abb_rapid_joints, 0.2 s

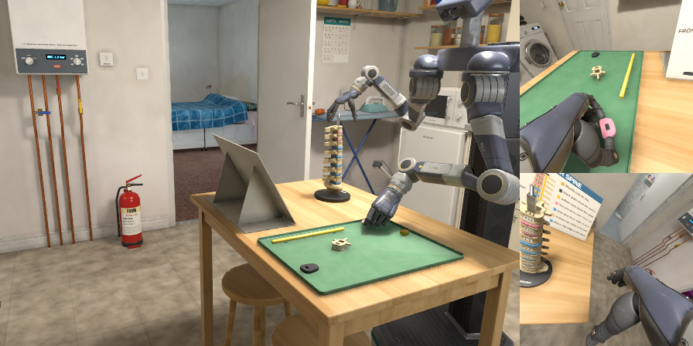R joints 101 60 -56 117 72 -95 0, 352 -422 1038, 0 0 -100, 100 0 0, 96, tips 15 -12 123, 21 106 124, 4 106 125, -13 107 122, -28 104 102. L joints 83 29 -140 106 -27 -83 134, 392 153 757, 41 -24 -88, -50 -87 0, 22, tips 16 -21 106, 17 -71 107, 6 -44 71, -10 -41 63, -21 -39 57. Torso joints 582. Base. Camera 822 1497 1275, -5 -97 -25, -100 5 1
T_ROB_R: MoveAbsJ [100.7,60.0,-55.7,117.1,72.5,-94.6,0.3], vmax, fine, tool0;
T_ROB_R: g_MoveTo 96.0;
T_ROB_R: Set_thumb [15.0,-12.0,123.1];
T_ROB_R: Set_index [21.1,105.6,124.2];
T_ROB_R: Set_middle [4.0,106.3,125.3];
T_ROB_R: Set_ring [-12.5,106.7,121.6];
T_ROB_R: Set_little [-28.1,104.4,102.2];
T_ROB_L: MoveAbsJ [83.1,29.3,-139.9,106.3,-27.1,-82.8,134.0], vmax, fine, tool0;
T_ROB_L: g_MoveTo 21.6;
T_ROB_L: Set_thumb [16.4,-20.9,106.5];
T_ROB_L: Set_index [16.7,-71.3,107.4];
T_ROB_L: Set_middle [6.5,-43.8,71.5];
T_ROB_L: Set_ring [-9.6,-40.6,63.4];
T_ROB_L: Set_little [-21.2,-39.0,57.2];
Set_torso [582.5];
Set_base [0.0,0.0,0.0];

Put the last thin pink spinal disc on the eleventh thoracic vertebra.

T_ROB_L: MoveAbsJ [81.4,30.1,-136.1,113.3,-24.6,-85.3,126.3], vmax, fine, tool0;
T_ROB_L: g_MoveTo 6.6;
T_ROB_L: Set_thumb [16.4,-25.1,105.4];
T_ROB_L: Set_index [17.8,-65.3,106.1];
T_ROB_L: Set_middle [6.5,-43.8,68.5];
T_ROB_L: Set_ring [-9.6,-40.6,61.3];
T_ROB_L: Set_little [-20.4,-39.5,55.6];
